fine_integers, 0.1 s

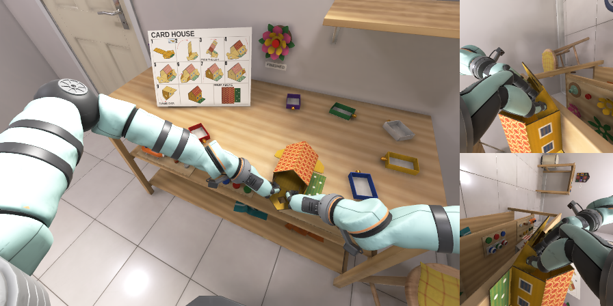R 468 -40 41, 70 7 -71, -13 99 -3, 0, tips 12 32 104, 16 42 105, 3 43 105. L 484 35 40, 62 -34 -71, 50 86 3, 0, tips 13 -34 104, 16 -44 106, 4 -42 105. Base. Camera 161 27 547, 61 24 -76, 31 -95 -5
46850,-3983,4059,-1687,23594,319,0,1171,3208,10375,1598,4180,10528,292,4250,10468,48429,3501,4032,6285,22814,-2221,0,1296,-3368,10418,1559,-4380,10557,390,-4179,10536,0,0,0

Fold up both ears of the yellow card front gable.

47422,-4187,4392,-1449,24883,779,0,1483,5093,9560,1648,2682,9848,349,3820,10241,49028,3189,4361,6356,24196,-2634,0,1295,-5167,9619,1659,-2781,9857,390,-3577,10235,3,1,2
